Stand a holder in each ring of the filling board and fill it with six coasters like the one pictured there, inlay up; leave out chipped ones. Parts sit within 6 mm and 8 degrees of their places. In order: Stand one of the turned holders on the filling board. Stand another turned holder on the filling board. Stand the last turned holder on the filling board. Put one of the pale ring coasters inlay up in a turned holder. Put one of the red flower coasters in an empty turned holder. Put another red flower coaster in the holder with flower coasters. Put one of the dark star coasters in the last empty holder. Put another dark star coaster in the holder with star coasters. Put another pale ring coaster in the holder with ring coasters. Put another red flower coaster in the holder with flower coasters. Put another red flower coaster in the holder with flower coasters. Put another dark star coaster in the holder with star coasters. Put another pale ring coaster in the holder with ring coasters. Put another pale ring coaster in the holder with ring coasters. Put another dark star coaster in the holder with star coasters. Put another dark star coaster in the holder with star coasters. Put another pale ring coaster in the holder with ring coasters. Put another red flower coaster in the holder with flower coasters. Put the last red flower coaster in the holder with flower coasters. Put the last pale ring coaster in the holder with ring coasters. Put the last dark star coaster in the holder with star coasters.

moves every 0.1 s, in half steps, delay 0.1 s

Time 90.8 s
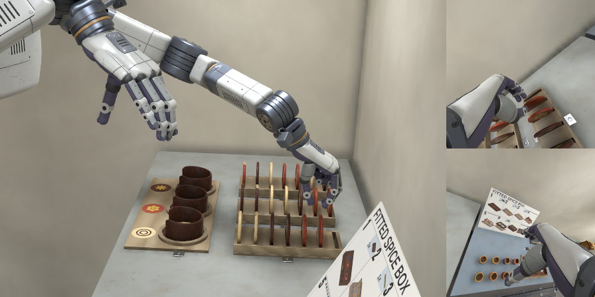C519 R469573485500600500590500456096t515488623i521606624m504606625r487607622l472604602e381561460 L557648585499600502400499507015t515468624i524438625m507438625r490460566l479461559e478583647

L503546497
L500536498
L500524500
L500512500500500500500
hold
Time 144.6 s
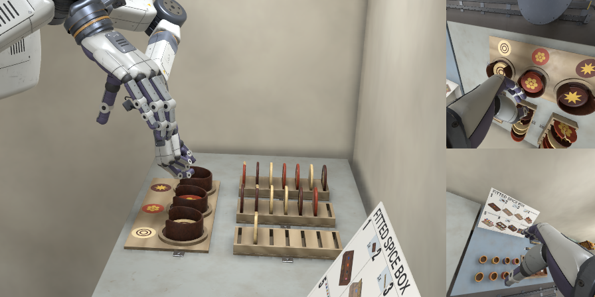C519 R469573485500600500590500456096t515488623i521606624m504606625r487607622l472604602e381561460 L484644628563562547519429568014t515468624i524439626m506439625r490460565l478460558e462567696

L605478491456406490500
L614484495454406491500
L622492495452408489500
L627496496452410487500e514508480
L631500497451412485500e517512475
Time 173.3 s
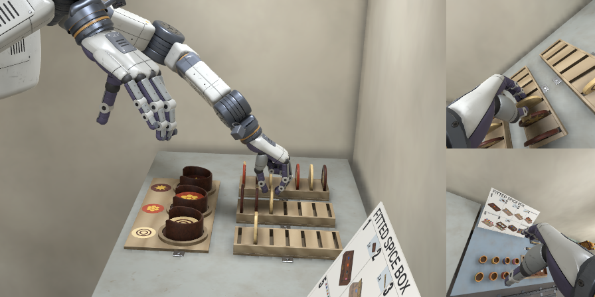C519 R469573485500600500590500456096t515488623i521606624m504606625r487607622l472604602e381561460 L533658626500600500400500506015t515468624i523438625m507438625r490460566l479461559e461581690

Lt500495500i500504500m500505500
Lt500495500i500506500m500505500
Lt500495500i500506500m500505500
Lt500500499i500506500m499500500
Lt501495499i500502499m499503499
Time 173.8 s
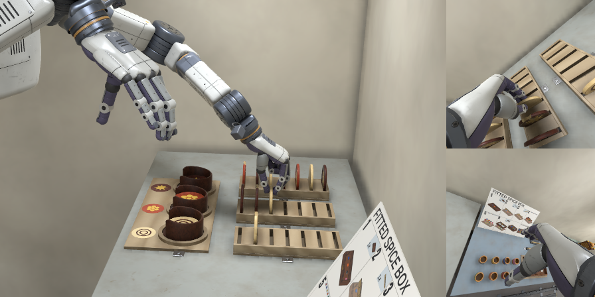C519 R469573485500600500590500456096t515488623i521606624m504606625r487607622l472604602e381561460 L533658626500600500400500506004t515463625i524444626m507444626r490460566l479461559e461581690

Lt501489497i499504498m499505498r500499499l500500499
Lt502483494i499505497m500507496r500500497l501500497
Lt502483494i498507497m500508496
L500494500r500500497l501499497
L500480498i498508497r500500497l501500498
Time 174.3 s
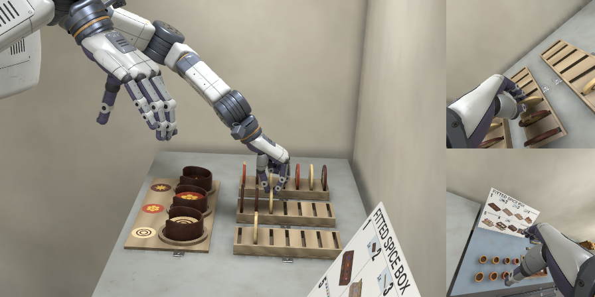C519 R469573485500600500590500456096t515488623i521606624m504606625r487607622l472604602e381561460 L533658626500600500400500506002t515462625i524444626m507445626r490460563l479461557e461581690

L500450500l500500498
L498414500r500500497l500500498
L486398495498504492500
L463408484496514483500r500499497l500499498e481456542
L436438473494524468500e468466547
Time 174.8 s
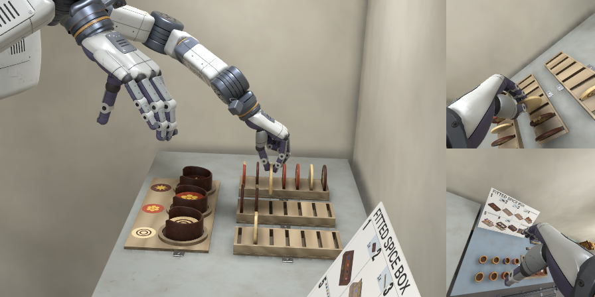C519 R469573485500600500590500456096t515488623i521606624m504606625r487607622l472604602e381561460 L532640625504600499400504508002t515462625i524445626m507445626r490460559l479460554e460575694

L413474464491530457500e460482545
L394498454490532451500r499499499l500499498
L392508452488526449500
L393510452486518450500
L391516449483510449500r500499499
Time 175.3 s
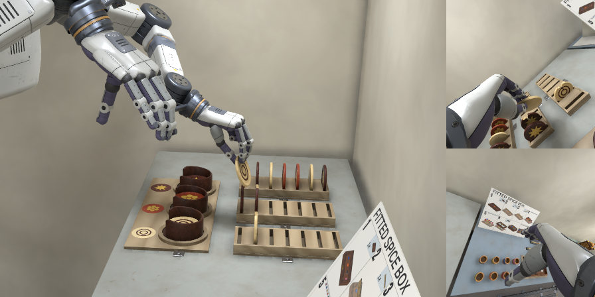C519 R469573485500600500590500456096t515488623i521606624m504606625r487607622l472604602e381561460 L509635614541590487414543529002t515462625i524445626m507445626r490459557l478459551e451572704

L388520447483498447500
L383532444482486443500e456640439
L383546442483472440500e439664404
L390560445486466444500
L413570455491466455500
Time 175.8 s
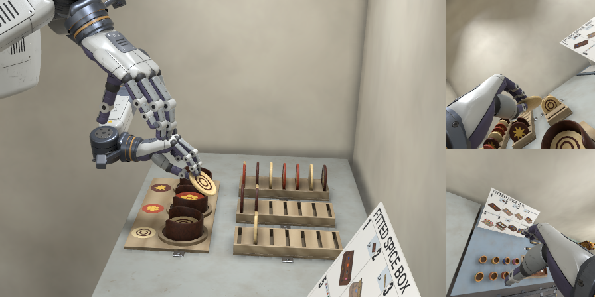C519 R469573485500600500590500456096t515488623i521606624m504606625r487607622l472604602e381561460 L482640601580558483444582513002t515462625i524445626m507445626r490458556l478459551e440601693

L445566470494474467500
L474552486497484480500
L493534496
Le488510493
L500506500
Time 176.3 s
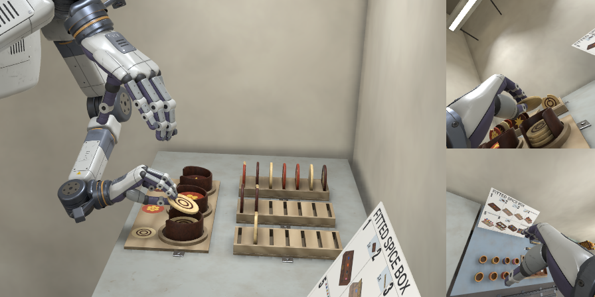C519 R469573485500600500590500456096t515488623i521606624m504606625r487607622l472604602e381561460 L473653596592539495461592502002t515462625i524445626m507445626r490458556l478459551e427621673

hold
L500500500500500500500
hold
L500506500
L500512500
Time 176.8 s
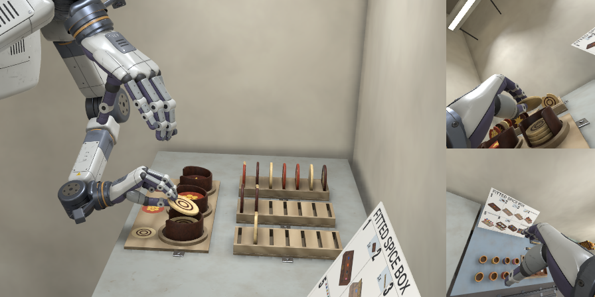C519 R469573485500600500590500456096t515488623i521606624m504606625r487607622l472604602e381561460 L473653596592539495461592502002t515462625i524445626m507445626r490458556l478459551e426622674

L500522500500500498500
L500528500497500497500
L500526500
L502522500
L504514501
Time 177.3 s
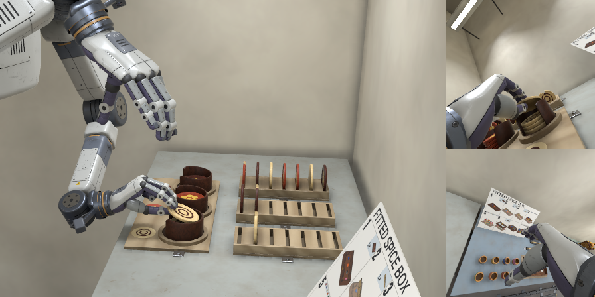C519 R469573485500600500590500456096t515488623i521606624m504606625r487607622l472604602e381561460 L473659596592538495462593501002t515462625i524445626m507445626r490458556l478459551e424623670

L504510501
hold
hold
hold
L500500498500500502500t501491497i499504499m499505498
L500502500501500504500t500498500i500501500m500501500
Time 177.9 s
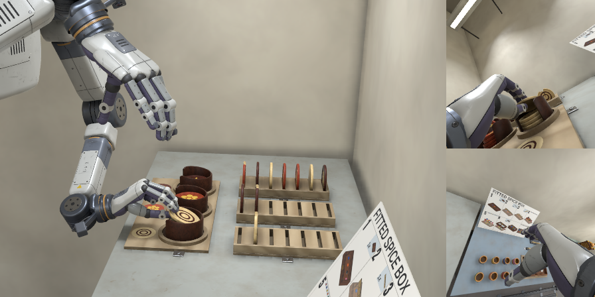C519 R469573485500600500590500456096t515488623i521606624m504606625r487607622l472604602e381561460 L473660596592538495462593501002t515462625i524445626m507445626r490458556l478459551e424624670

L500504500500500508500t500502500i500498500m500498500
L500504500500500510500t500504500i500496500m500496500
L500504500500500510500t500506499i500493499m500493499r500501501l500501501
L500504500500500510500i500495499r500503503l501503503
L496504501501500512500t500502500i500498500m500497500r500501506l501502505
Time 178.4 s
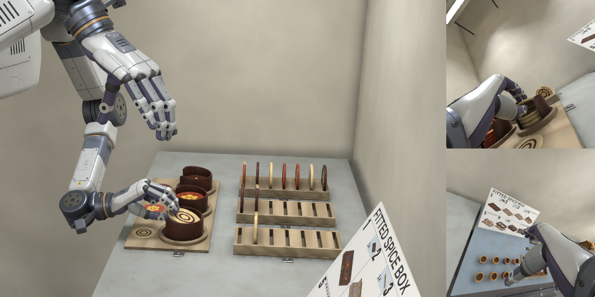C519 R469573485500600500590500456096t515488623i521606624m504606625r487607622l472604602e381561460 L473661596590544495456590501010t515466625i524440626m507440626r490458556l478459551e424623671

L490502500500500510500r500501505
L482500500m499501500
L473494500500500502500r500500502l500499503
L469476501501500504500r500500502
L476454504500500508500r500500502l500500503
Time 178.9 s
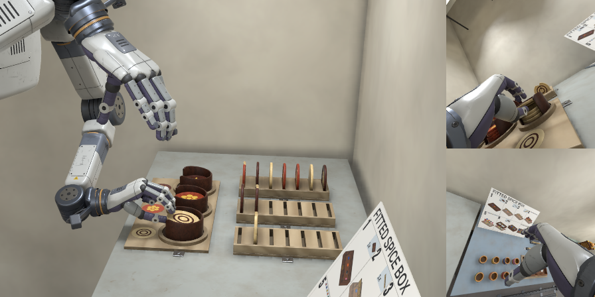C519 R469573485500600500590500456096t515488623i521606624m504606625r487607622l472604602e381561460 L470662596587550495450587501015t515468625i524438626m506438625r490460562l479461556e423623673

L501432512501500520500r500500502e520472540
L530420523502500533500r500500502e539456556
L568422541503500547500e555436571
L596436555504500557500e567416578
L608456562505502561500e566402576
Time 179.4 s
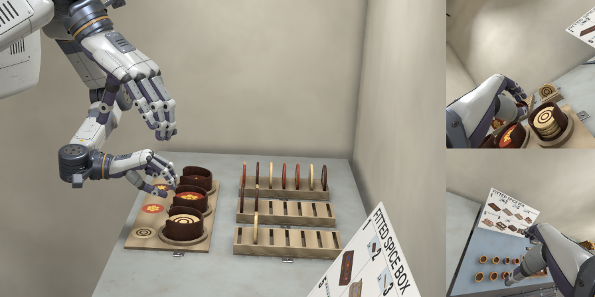C519 R469573485500600500590500456096t515488623i521606624m504606625r487607622l472604602e381561460 L473646601573569496432573502015t515468625i524438626m506438625r490460566l478461559e429614685

L611476565505502561500e543410568
L613494567503502561500e534418554
L613506565503500561500
L608516562501500555500
L601526558502500551500
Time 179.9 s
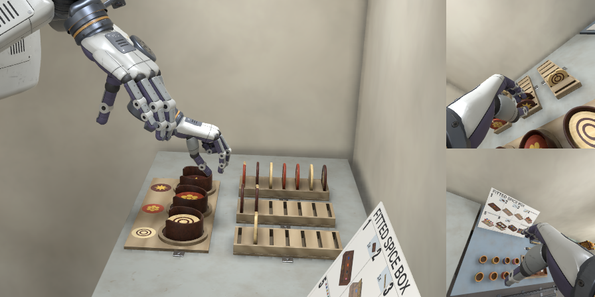C519 R469573485500600500590500456096t515488623i521606624m504606625r487607622l472604602e381561460 L500642618528596499404528506015t515468625i524438626m506438625r490460566l478461559e442592700

L570538541501500537500
L536546520499500521500
L510552508500500508500
L500548502
L498538500
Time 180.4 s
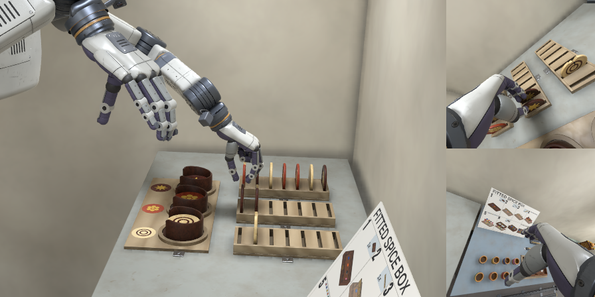C519 R469573485500600500590500456096t515488623i521606624m504606625r487607622l472604602e381561460 L515653627500600500400500506015t515468625i524438626m506438625r490460566l478461559e447589698

L500526500
L500514500
hold
hold
hold
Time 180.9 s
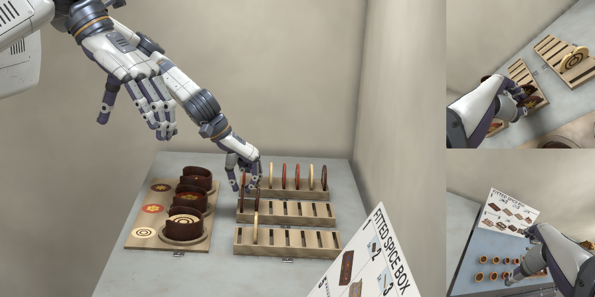C519 R469573485500600500590500456096t515488623i521606624m504606625r487607622l472604602e381561460 L515657627500600500400500506014t515468625i524438626m506439625r490460566l478461559e447590697

Lt500495500i500504500m500503500
Lt500494500i500506500m500505500
Lt500494500i500506500
Lt500494500i500506500m500505500
Lt500499500i500502500m500505500
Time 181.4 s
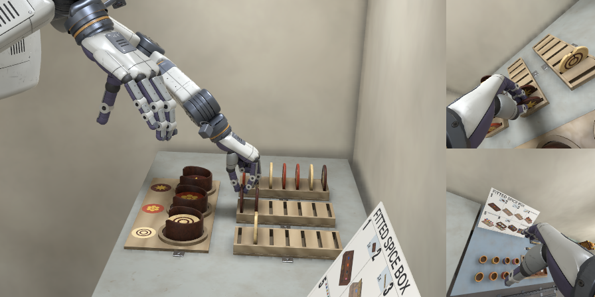C519 R469573485500600500590500456096t515488623i521606624m504606625r487607622l472604602e381561460 L515658627500600500400500506005t515463625i524443626m506443625r490460566l478461559e447590697

Lt500496499i499503499m500501500
Lt501490496i499505498m500502498r500499499l501500499
Lt501484494i498507497m500504497r500500497l501500497
Lt502484494i498508497m500506497
L500490500m499507497r500500497
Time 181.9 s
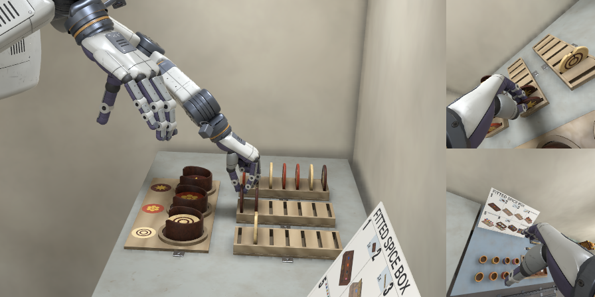C519 R469573485500600500590500456096t515488623i521606624m504606625r487607622l472604602e381561460 L515658627500600500400500506002t515462624i524444626m506444625r490460564l479461557e447590697

L500474500r500500497l500500498
L500440500i499509497l500500498
L499410502r500500497l500499498
L493400506508512500500
L484412512518528500500r500499497l500499498
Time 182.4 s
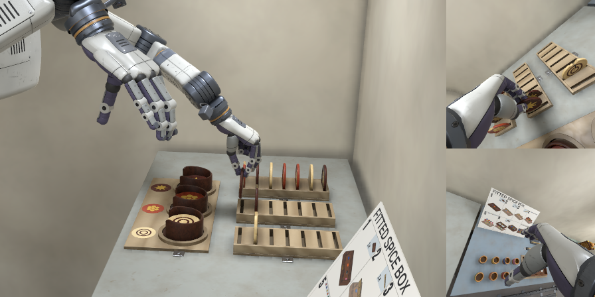C519 R469573485500600500590500456096t515488623i521606624m504606625r487607622l472604602e381561460 L515644627501600501400500507002t515462624i525445626m506444625r490460560l479460554e448586700

L474446519533550498500
L464478527545568497500
L454498532553578497500r499499499l500499498
L451504535555584497500
L449508537555584497500
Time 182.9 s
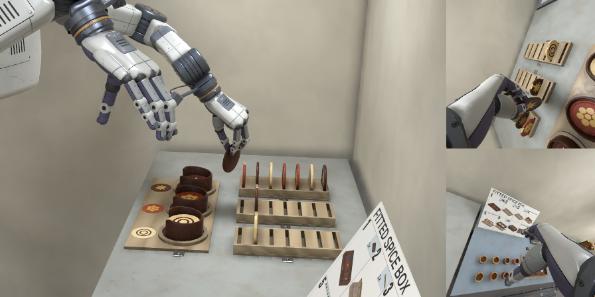C519 R469573485500600500590500456096t515488623i521606624m504606625r487607622l472604602e381561460 L507634634512594533417491555002t515462624i525445626m506444625r490459557l478459552e448572706

L448508540555584497500i497508497r500499499
L448508540557584496500
L450508541557584496500
L448508541555584499500
L449508543555584499500
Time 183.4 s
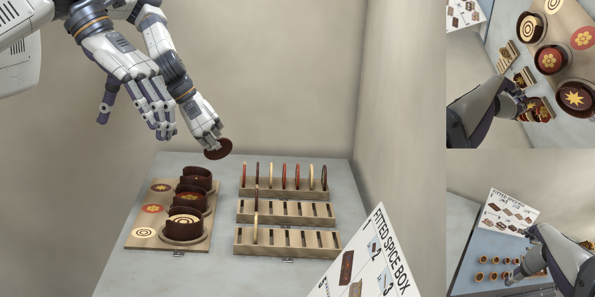C519 R469573485500600500590500456096t515488623i521606624m504606625r487607622l472604602e381561460 L495635645550569552473455585002t515462624i523445626m506444625r490458556l478458551e444559712

L451512543555582497500
L453520544553580497500
L455526544551578498500
L459530541551576498500
L461534541549574496500
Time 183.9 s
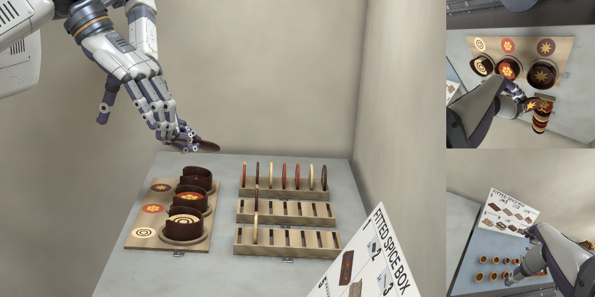C519 R469573485500600500590500456096t515488623i521606624m504606625r487607622l472604602e381561460 L484639656583547530525420554002t515461624i523445626m506444625r490458556l478458551e440547716

L462534540549572496500
L471540534541562498500
L481548523533548498500
L491548513522532499500
L497538505515520501500
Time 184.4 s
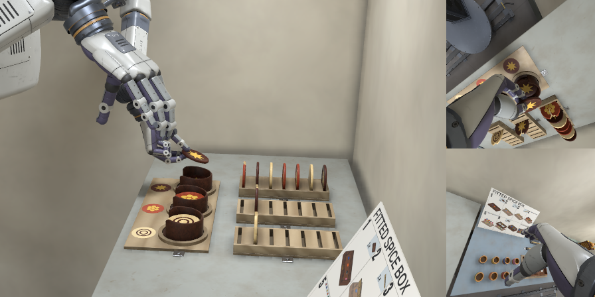C519 R469573485500600500590500456096t515488623i521606624m504606625r487607622l472604602e381561460 L477649662592539496539408503002t515461624i523445626m506444625r490458556l478458551e439546716

L500522502
hold
hold
hold
hold
L502506500
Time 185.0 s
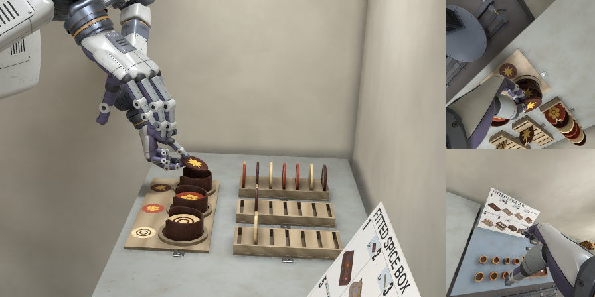C519 R469573485500600500590500456096t515488623i521606624m504606625r487607622l472604602e381561460 L476653663592540493539408497002t515461624i523445626m506444625r490458556l478458551e439551716

L502514500
L500522500t501486495m500507496r500499499
L500528500
L502526501
L504520499
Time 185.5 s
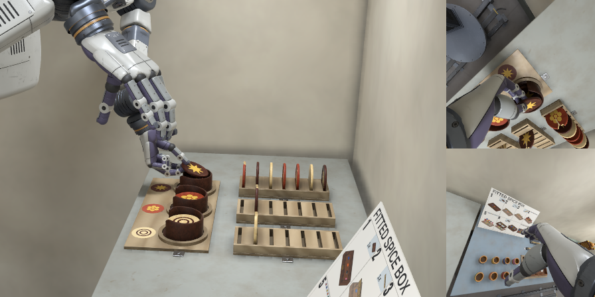C519 R469573485500600500590500456096t515488623i521606624m504606625r487607622l472604602e381561460 L477658663592539493539408497002t515462624i523445626m506444625r490457556l478458551e439555716

L504512499
L502508500
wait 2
L500500500
hold
L500500500500498500500
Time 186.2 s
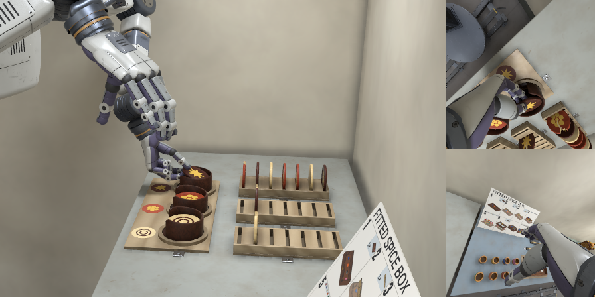C519 R469573485500600500590500456096t515488623i521606624m504606625r487607622l472604602e381561460 L477661663592540493539408497002t515462624i523445626m506444625r490457556l478458551e439558715

hold
hold
L502500500500500502500t501493498i499505499m500503499
L502500500501500506500t501500500i500501500m500501500
L502502500500500510500t500502500i500498500m500498500
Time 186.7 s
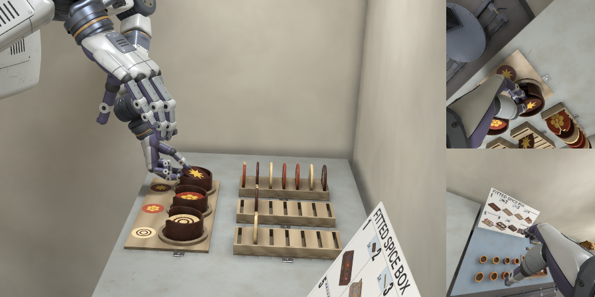C519 R469573485500600500590500456096t515488623i521606624m504606625r487607622l472604602e381561460 L477661663591540494540409497003t515462625i523444626m506444625r490457556l478458551e439558715

L500504500501500514500t500504500i500496500m500496500
L500506500502500516500t500505499i500493499m500493499r500501502l500501501
L500504500500500516500m500495500r500502506l501503503
L496502501499500515500i500497499m500498500r500502506l501502505
L490502500501500512500t500501500r500503504
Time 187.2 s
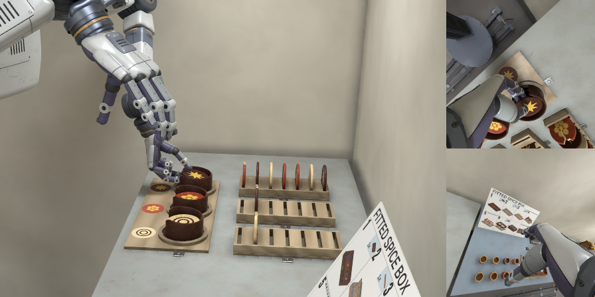C519 R469573485500600500590500456096t515488623i521606624m504606625r487607622l472604602e381561460 L477662663585552494552414497015t515468624i523438625m506438624r490459559l478461553e440557715

L480500501i500501500m500500501r500500504l500500502
L471492501501500504500r500499503l500500502
L469474501497494503500r500499503
L475454500490484500500r500500502l500500502
L496440499482464500500l500500502
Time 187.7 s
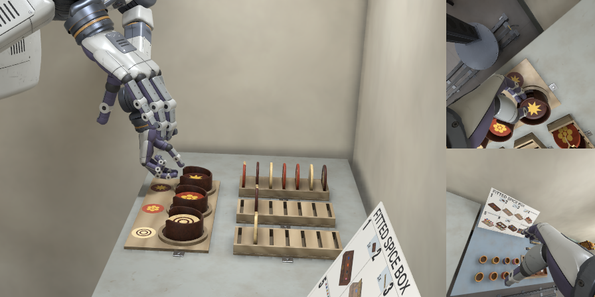C519 R469573485500600500590500456096t515488623i521606624m504606625r487607622l472604602e381561460 L471659663583556496556417499015t515468624i523438625m506438626r490459565l478461557e440553716

L522438497471446501500
L560444493462428503500
L591456494455418503500l501500501
L612462495453412503500
L620466495451410502500
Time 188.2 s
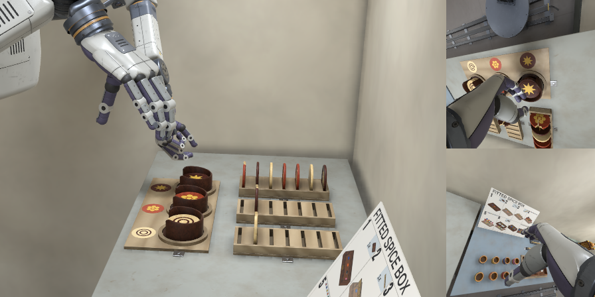C519 R469573485500600500590500456096t515488623i521606624m504606625r487607622l472604602e381561460 L484645663575561525542426553015t515468624i523438625m506438626r490460566l479461559e439540716

L624474494451410502500
L629480495451410502500
L631488497453410503500
L634494500453410503500
L634498502453410503500e536576471
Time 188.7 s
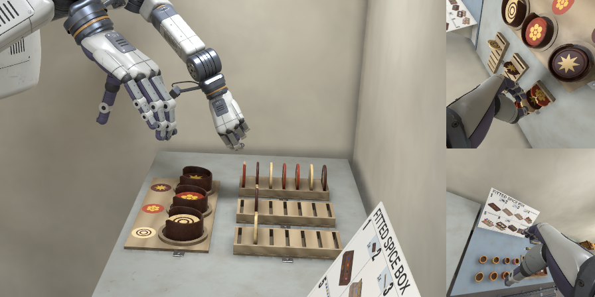C519 R469573485500600500590500456096t515488623i521606624m504606625r487607622l472604602e381561460 L516640663543579545481460589015t515468624i523438625m506438626r490460566l479461560e442550715

L632500503453412501500e543578458
L630502503455414501500e545580450
L625512504455416503500e549580439
L621514505457418502500
L621516507459418502500
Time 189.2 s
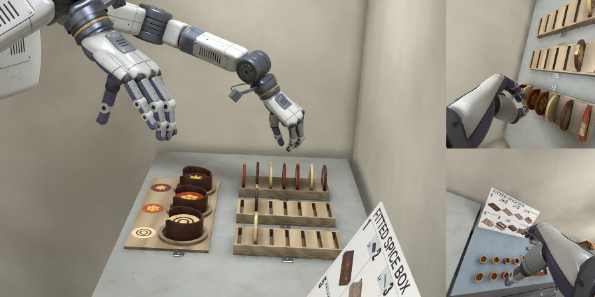C519 R469573485500600500590500456096t515488623i521606624m504606625r487607622l472604602e381561460 L548641663510596527419492559015t515468624i523438625m506438626r490460566l479461560e453571703

L611520508463424501500
L596526505469434501500
L561538504480456501500
L532548503492476500500
L511552503500492498500
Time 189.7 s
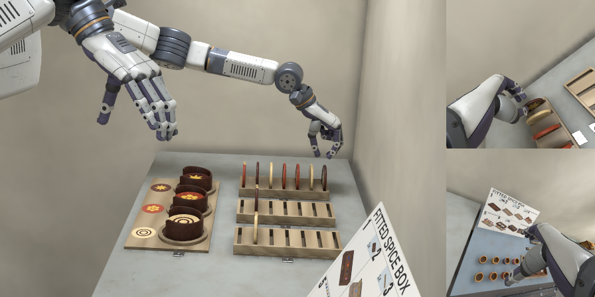C519 R469573485500600500590500456096t515488623i521606624m504606625r487607622l472604602e381561460 L571648663499600500400499508015t515468624i523438625m506438626r490460566l479461560e467583680

L504548501501498498500
L500538502
L498526500
hold
hold
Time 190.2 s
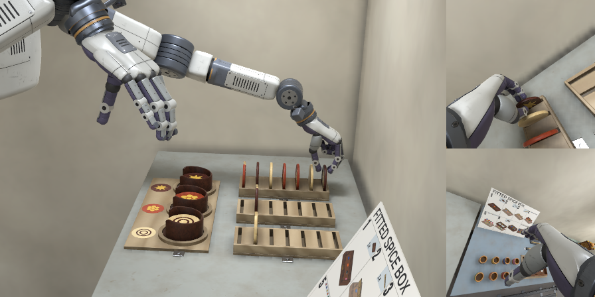C519 R469573485500600500590500456096t515488623i521606624m504606625r487607622l472604602e381561460 L572658663500600500400500506015t515468624i523438625m506438626r490460566l479461560e469587673

L500500502
hold
hold
Lt500496500i500505500m500506499
hold
Lt500496500i500505500m500505500
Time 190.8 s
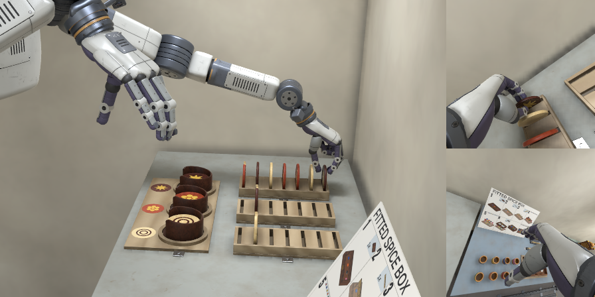C519 R469573485500600500590500456096t515488623i521606624m504606625r487607622l472604602e381561460 L572658663500600500400500506013t515468624i524439625m506439625r490460566l479461560e469587673

Lt500496500i500505500m500504500
Li500505500m500504500
L500500500t500501500m501500500
Lt501495499i499502499m500502499
Lt501489496i499504498m500504498r500500497l500500498
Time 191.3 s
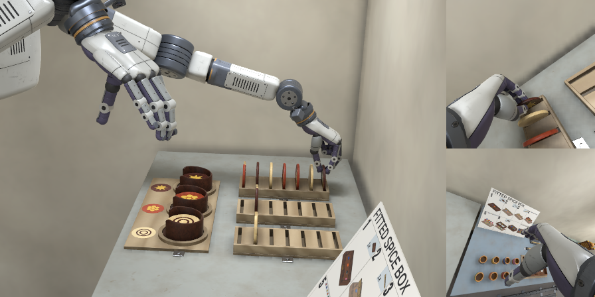C519 R469573485500600500590500456096t515488623i521606624m504606625r487607622l472604602e381561460 L572658663500600500400500506004t515465625i524446626m506445626r490460566l479461560e469587673

Lt502484495i499505497m499506497
Lt501486495i499506497r500500497l501500497
L500492500t501486495i498508497m499507496r500500497
L500478500m500507497r500500497l501500497
L500452500r500500497
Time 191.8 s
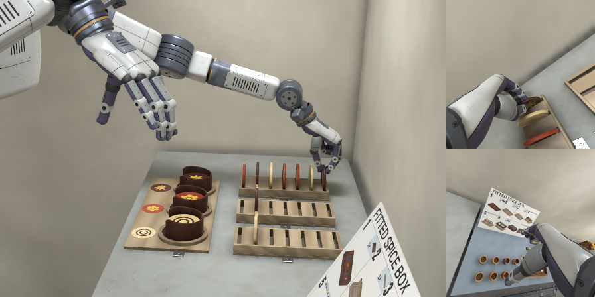C519 R469573485500600500590500456096t515488623i521606624m504606625r487607622l472604602e381561460 L572657663500600500400500506002t515463624i524445625m506445625r490460562l479461557e469587673

L500418500
L490400500504508501500r500499497l500500498
L470404497513522501500
L443432493527542500500e465460576
L416468494540562496500r499499498l500499499
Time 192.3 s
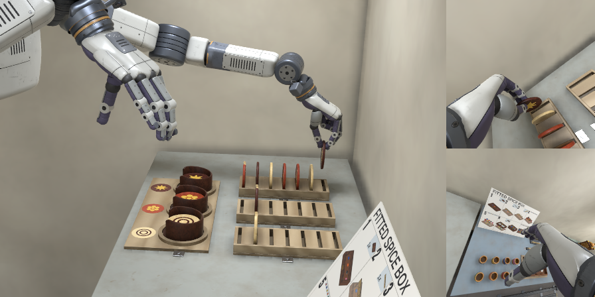C519 R469573485500600500590500456096t515488623i521606624m504606625r487607622l472604602e381561460 L569638663500600505401500513002t515463624i524446625m507445625r491459558l479461553e466580684

L395496493551576498500
L385506491555582497500
L381508492555586499500r500499499l500499499
L379510495555586499500
L379510495555586499500
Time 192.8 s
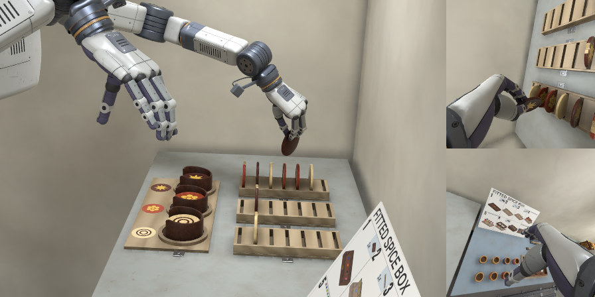C519 R469573485500600500590500456096t515488623i521606624m504606625r487607622l472604602e381561460 L544634663519589541427485567002t515463624i524446625m507445625r490458556l479459552e452568705

L380510497555586499500
L380510499555586499500
L381512502555586499500
L383514502555584499500
L389520502555582497500
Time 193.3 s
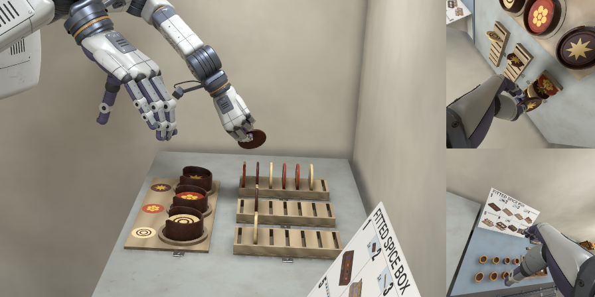C519 R469573485500600500590500456096t515488623i521606624m504606625r487607622l472604602e381561460 L515635663559563551488445583002t515463624i524446625m507445625r490458556l478459551e442551714

L394526503553580497500
L399532506551578498500
L403534507549576498500
L409534506549572498500
L423538506543564498500
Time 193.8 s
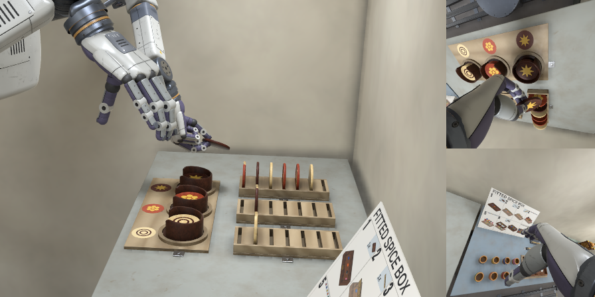C519 R469573485500600500590500456096t515488623i521606624m504606625r487607622l472604602e381561460 L489641662588543521532414540002t515463624i524446625m507445625r490458556l478459551e439543716

L446548505534552498500
L470550503527538500500
L490542502516522500500
L500528502508510500500
L500512500
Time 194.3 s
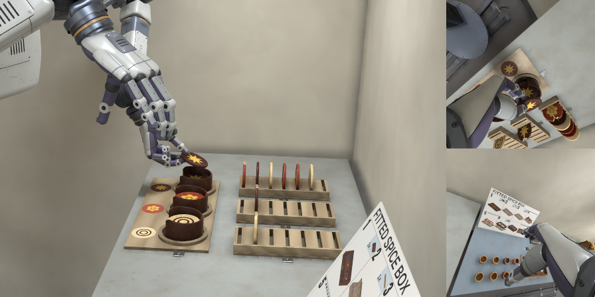C519 R469573485500600500590500456096t515488623i521606624m504606625r487607622l472604602e381561460 L477652662592539495539408499002t515463624i524446625m507445625r490458556l478459551e439550716

hold
hold
hold
L502508501500502500500
L502516501
